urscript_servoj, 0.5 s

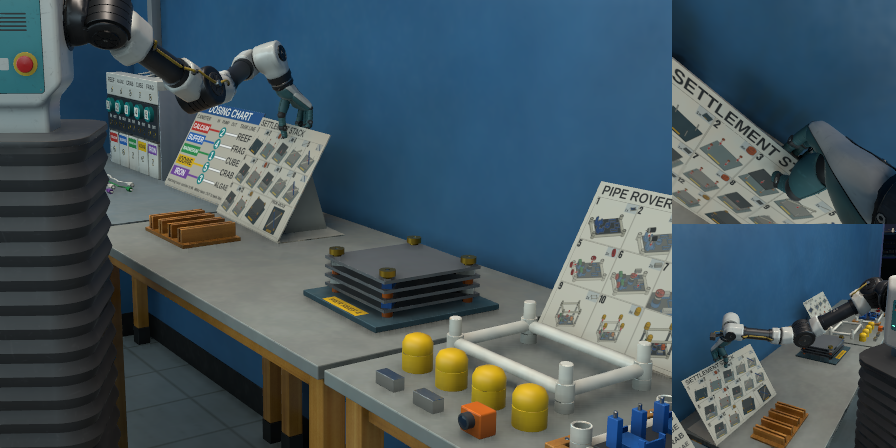R joints 49 30 52 3 -83 41, 556 -562 242, -7 16 -98, 50 -85 -18, 11, tips 16 31 124, 21 57 126, 4 58 125, -12 56 122, -28 59 109. Torso joints 447. Base. Camera -2172 -572 615, 97 -4 -22, -4 -100 0
servoj([0.8503, 0.5267, 0.9058, 0.0557, -1.4403, 0.7077])
rq_move(225)
set_thumb([0.016, 0.031, 0.124])
set_index([0.021, 0.057, 0.126])
set_middle([0.004, 0.058, 0.125])
set_ring([-0.012, 0.056, 0.122])
set_little([-0.028, 0.059, 0.109])
set_torso([0.447])
set_base([0.000, 0.000, 0.0000])

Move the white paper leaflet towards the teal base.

servoj([0.8496, 0.5267, 0.9072, 0.0559, -1.4410, 0.7079])
rq_move(255)
set_thumb([0.015, 0.035, 0.124])
set_index([0.021, 0.050, 0.125])
set_middle([0.003, 0.053, 0.125])
set_ring([-0.012, 0.049, 0.122])
set_little([-0.027, 0.051, 0.109])
set_base([0.000, 0.000, 0.0002])
